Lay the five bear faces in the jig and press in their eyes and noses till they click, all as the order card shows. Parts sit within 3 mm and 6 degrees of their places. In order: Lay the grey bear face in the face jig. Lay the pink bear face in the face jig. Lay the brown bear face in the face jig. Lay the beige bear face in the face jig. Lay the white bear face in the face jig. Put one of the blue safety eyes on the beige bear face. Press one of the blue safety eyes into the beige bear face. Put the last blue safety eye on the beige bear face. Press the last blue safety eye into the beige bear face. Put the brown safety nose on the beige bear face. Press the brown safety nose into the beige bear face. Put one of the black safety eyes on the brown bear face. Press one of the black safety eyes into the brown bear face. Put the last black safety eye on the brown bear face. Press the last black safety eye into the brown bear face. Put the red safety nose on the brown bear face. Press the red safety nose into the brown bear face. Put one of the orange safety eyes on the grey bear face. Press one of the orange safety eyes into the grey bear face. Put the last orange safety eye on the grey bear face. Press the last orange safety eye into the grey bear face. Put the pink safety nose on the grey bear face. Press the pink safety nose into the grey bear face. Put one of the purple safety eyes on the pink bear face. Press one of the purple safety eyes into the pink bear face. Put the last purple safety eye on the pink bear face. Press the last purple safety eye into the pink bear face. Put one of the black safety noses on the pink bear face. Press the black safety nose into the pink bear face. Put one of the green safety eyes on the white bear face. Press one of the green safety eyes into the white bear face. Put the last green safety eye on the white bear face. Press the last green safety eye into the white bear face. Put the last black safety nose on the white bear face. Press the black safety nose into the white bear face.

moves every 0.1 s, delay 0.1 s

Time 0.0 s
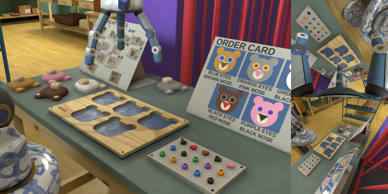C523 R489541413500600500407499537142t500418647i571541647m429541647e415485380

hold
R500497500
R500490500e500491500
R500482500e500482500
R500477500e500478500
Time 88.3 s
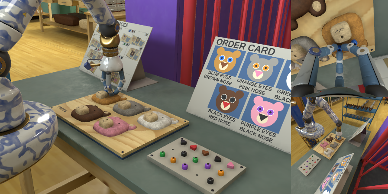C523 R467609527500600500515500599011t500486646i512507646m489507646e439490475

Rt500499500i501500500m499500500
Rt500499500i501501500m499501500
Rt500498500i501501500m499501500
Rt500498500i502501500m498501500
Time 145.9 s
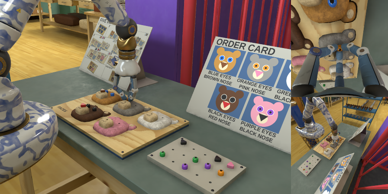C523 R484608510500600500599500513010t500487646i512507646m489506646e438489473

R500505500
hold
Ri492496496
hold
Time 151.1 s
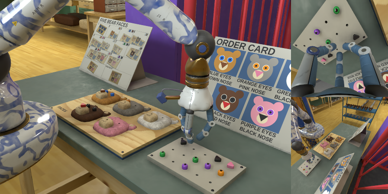C523 R538605426499600501537500593019t500482646i515509646m485509647e470501425

R527503456500483499500
R519502470500488499500
R511501482499494499500
R505500493499498499500
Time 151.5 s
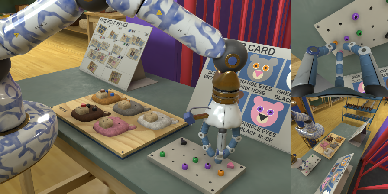C523 R548606411500600501517499599019t500482646i515509646m485509647e475509417

R502500498
hold
R500500501500500500500
hold
hold
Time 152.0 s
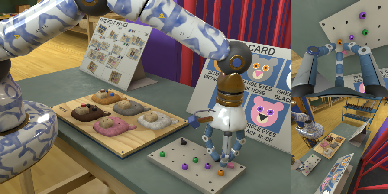C523 R550606409500600500515500599019t500482646i515509646m485509647e475510416

R500504500
R500509500
R500516500
R500520500
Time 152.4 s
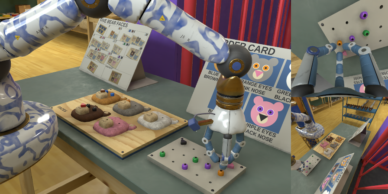C523 R550610409500600500515500599019t500482646i515509646m485509647e476512416

R500518500
R499512500
hold
R500501500
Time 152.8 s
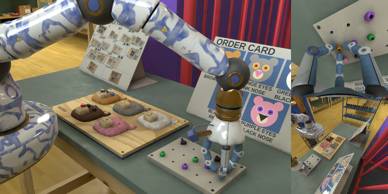C523 R549615409500600500515500599019t500482646i515509646m485509646e477514416

hold
Rm499500500
Rt500502500i498499500m502499500
Rt500504500i496498500m504498500
Rt500504500
Rt500504500i496498500m504497500
Rt500502499i497498498m503498498
Rt500508496i490494494m510494494
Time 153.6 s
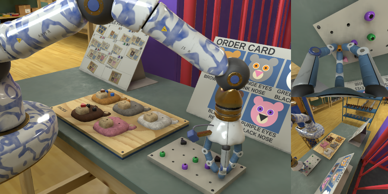C523 R550615409500600500515500599013t500486647i513507647m488507647e477514416

Rt500513493i483490489m517490489
Rt500514492i482490488m518490488
Ri483490489m517490489
R500499500t500513493
R500497500
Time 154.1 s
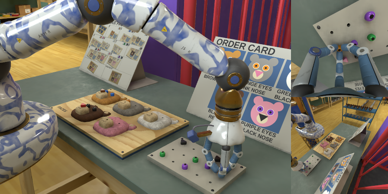C523 R549615409500600500515500599009t500487646i511506645m489506646e477514416

R500495500
R500493500
R500491500
R499489502
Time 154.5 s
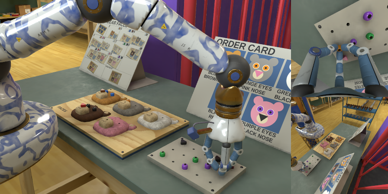C523 R550612409500600500515500599009t500487646i511506645m489506646e477513416

R495487508
R490485517
R482487531
R475490543
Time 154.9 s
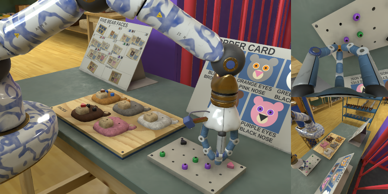C523 R546607414501600500515500599009t500487646i511506645m489506646e474508418

R471492551
R469493553
R468493554
R468493555
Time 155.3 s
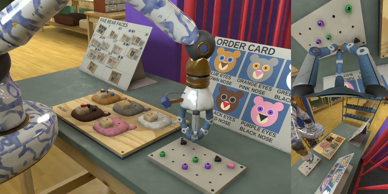C523 R533604435501600500515500599009t500487646i511506645m489506646e467497428

R469494554
R469494555
R468493554
R468494555
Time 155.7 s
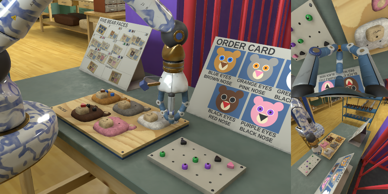C523 R519601458501600500515500599009t500487646i511506645m489506646e459489438

R469496554
R469499554
R468501555
R469504554
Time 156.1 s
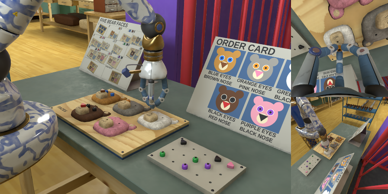C523 R503600484500600500515500599009t500487646i511506645m489506646e450485451

R472506548
R476507541
R484508527
R492510514
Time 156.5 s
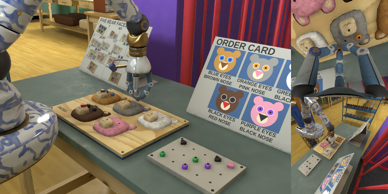C523 R493603501500600499515501599009t500487646i511506645m489506646e448486458

R497506505
hold
R500500500
hold
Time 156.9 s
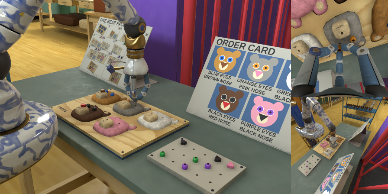C523 R492605503500600500515500599009t500487646i511506645m489506646e448488461

Rt500511494i485492491m515492491
R499502500t500509495i487493492m513493492
R498504500t500508496i489494494m511494494
R499505500t500507497i490495495m510495495
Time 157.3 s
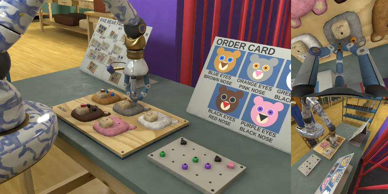C523 R492606503500600500515500599010t500487646i511507645m489506646e448488461

R499505499t500507497i491495495m509496495
R500505499t500506497i492495495
R500505500i492496496m508496496
R500505500i492496496
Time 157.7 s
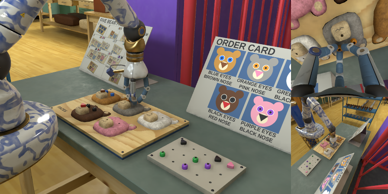C523 R491608503500600500515500599011t500487646i512507646m489507646e449489462

R500505500t500505497m507497496
R500503500i493496496
hold
Rt500505498
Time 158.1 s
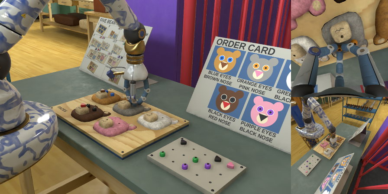C523 R491610503500600500515500599011t500486645i512507646m489507646e450490462

hold
Rt500504499i495497498m505497498
Rt500501499i498499499m502499499
Rt500500499i501500500m499500500
Rt500499500i501501500m499501500
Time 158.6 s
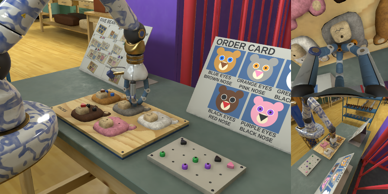C523 R491610503500600500515500599012t500486646i512507646m488507646e450490462

Rt500498500i502501500m499501500
Rt500498500m498501500
hold
Rt500499500i501501500m498501500
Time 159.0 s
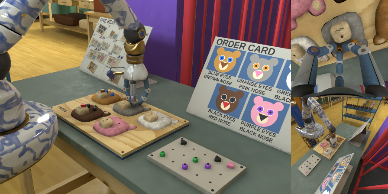C523 R491610503500600500515500599017t500483646i514508646m486508646e450490462

R500499500t500499500i502501500m498501500
R500494500t500498501
R500490500m498501501
hold
R500497500
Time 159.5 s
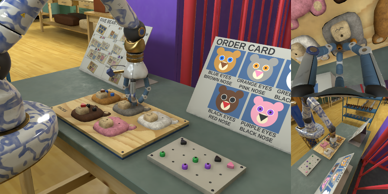C523 R491608503500600500515500599021t500482646i516509646m484509646e449489462

hold
hold
R500501500t500503500i499499501m503498500
Rt500505500i497498501m505497500
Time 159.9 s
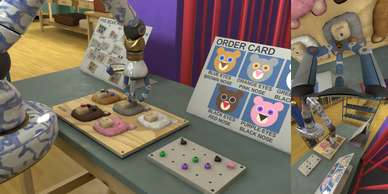C523 R491607503500600500515500599021t500482647i516509646m484509647e449488462

R500501500t500505500i496498500
R500502500t500505500i495498500m505497500
R500503500t500505500i495497500m505497500
R500505500t500505500i495497500m505497500
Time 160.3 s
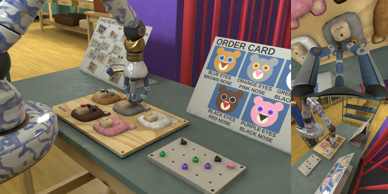C523 R491608503500600500515500599010t500488647i512507647m489506647e449489462

R500507499t500501500i495497500
R500509500t500503498i495498497m505497497
R500509500t500506497i492496495m508495495
Ri492496495
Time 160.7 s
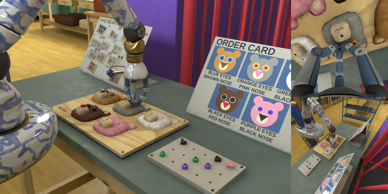C523 R491609503500600500515500599006t500489646i510506646m491505647e449489462

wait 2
R500499500t500503499i496498498m504498498
R500492499t500499500i499500500m500499500
R503486496i501501500m499500500
R507484490t500495501i505503501m495503501
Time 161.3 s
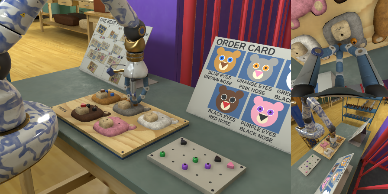C523 R492607503500600500515500599003t500490646i509505646m492504646e449489462

R516488478t500494500i506503500m493504500
R526493466500501500500t500495500
R533497455500503500500
R537499449500504500500
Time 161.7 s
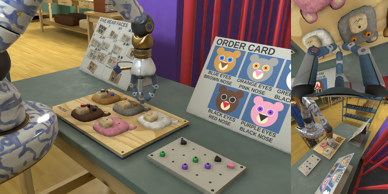C523 R500602492500600500517500599017t500484646i514508646m486508646e449487456

R537501448500503500500t500499500
R538501448500503500500
R538501448500504499500
R538503449499504499500
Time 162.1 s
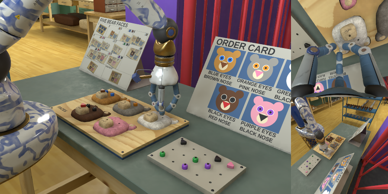C523 R517602469499600501522500598019t500483646i515508646m485508646e457489446

R538503448499504500500
R538503448500505500500
R538503448500505499500
R538503448499504499500
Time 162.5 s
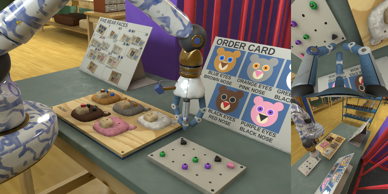C523 R534604448499600501528500596019t500482646i515508646m485508646e466496436

R537504449499503499500
R536504451500503499500
R532503457500504499500
R526502465
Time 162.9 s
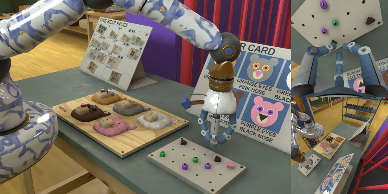C523 R552605424499600500534500594019t500482646i515508646m485508646e477511425

R518501476499502499500
R511501485
R505501493
hold
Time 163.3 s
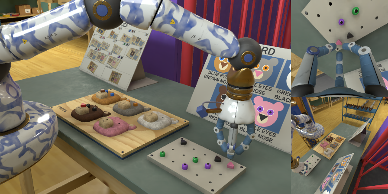C523 R557606417500600500535500594019t500482646i515508646m485508646e480518422

hold
hold
hold
R500504500
R500509500501501500500
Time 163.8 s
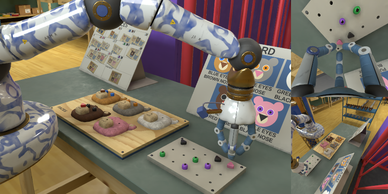C523 R558606417500600500535500594019t500482646i515508646m485508646e480518422

R500516500
R500520500
R500517501
R500512500
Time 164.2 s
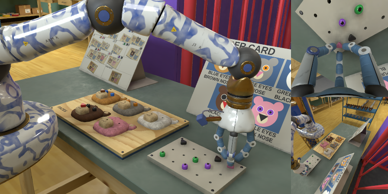C523 R558612417500600501536499593019t500482646i515508646m485508646e481521421

hold
hold
hold
R500501500t500504500i497498500m504498500
hold
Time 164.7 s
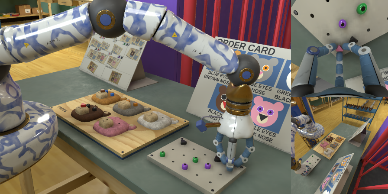C523 R558615417500600500536500593017t500483646i514508646m486508646e482523421

Rt500504500i497498500
Rt500505500i496498500m504498500
Rt500502499i497499499m503498499
Rt500507496i490495494m510494494
Rt500513492i484491489m516491489
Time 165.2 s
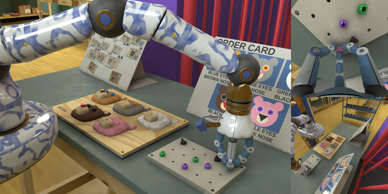C523 R558615417500600500536500593011t500486647i512507647m489506647e482523421

Rt500514492i483490488m518490488
Ri484491490
R500499501t500509496i489494494m512494493
R500496501i488494493m513493492
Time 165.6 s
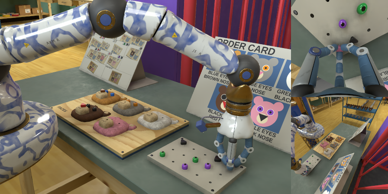C523 R558615417500600500536500593009t500487646i511506645m490506646e482523421

R500494500i489494494m512493493
R500491500
R500489500
R497487503
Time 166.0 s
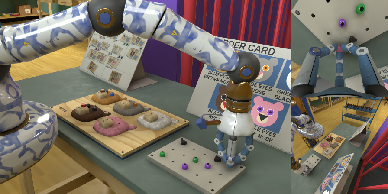C523 R558613417500600500536499593009t500487646i511506646m490506646e481521421

R491486509
R482485521500499500500
R471488534500496500500
R464491543500493500500t500510495i488493493m513493492
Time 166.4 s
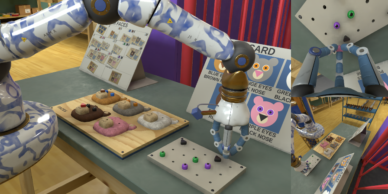C523 R554607421501600501536499593009t500487646i511506646m490506646e478513423

R461492547500491501500t500511494i486492492m515492491e477465524
R459493548500490501500t500513493i484491490m516491489
R458493549500489501500m517490489
R459493548500488501500t500513493
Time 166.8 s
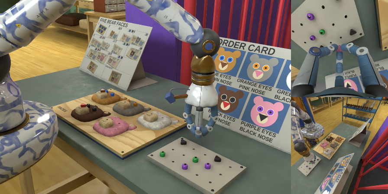C523 R537604440501600500524500597009t500487646i511506646m490506646e468498433

R459493549500487501500
R459494549500487501500
R459495548500487501500
R458496549500487501500
